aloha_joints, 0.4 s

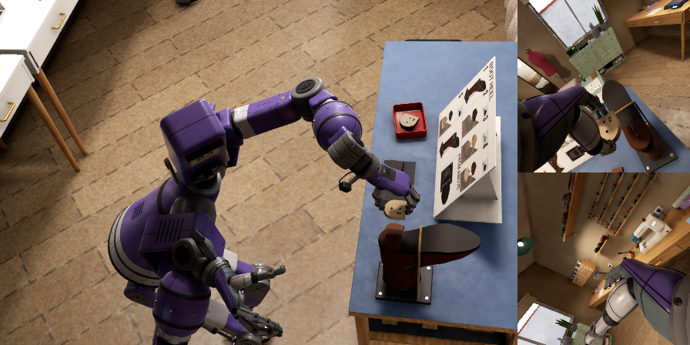R joints 42 86 56 138 46 -102 145, 379 -430 553, 100 0 7, 1 -99 -11, 96, tips 15 -12 123, 21 106 124, 4 106 125, -13 107 122. L joints 139 13 -79 82 70 -89 63, 596 -40 310, 2 -1 -100, -100 7 -2, 48, tips 15 -15 124, 24 -78 125, 6 -79 125, -10 -43 56. Torso joints 342. Base. Camera 627 -1033 1711, -22 60 -77, 98 13 -17
[2.419, 0.234, -1.386, 1.429, 1.215, -1.557, 1.101, 0.51, 0.015, -0.015, 0.124, 0.024, -0.078, 0.125, 0.006, -0.079, 0.125, -0.010, -0.043, 0.056, 0.727, 1.498, 0.973, 2.411, 0.806, -1.783, 2.536, 1.00, 0.015, -0.012, 0.123, 0.021, 0.106, 0.124, 0.004, 0.106, 0.125, -0.013, 0.107, 0.122, 0.342, 0.000, 0.000, 0.000]

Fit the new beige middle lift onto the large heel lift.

[2.423, 0.187, -1.383, 1.375, 1.223, -1.567, 1.086, 0.35, 0.017, -0.042, 0.119, 0.022, -0.064, 0.123, 0.005, -0.065, 0.122, -0.010, -0.043, 0.056, 0.727, 1.495, 0.974, 2.411, 0.806, -1.781, 2.533, 1.00, 0.015, -0.012, 0.123, 0.021, 0.106, 0.124, 0.004, 0.106, 0.125, -0.013, 0.107, 0.122, 0.342, 0.000, 0.000, 0.000]
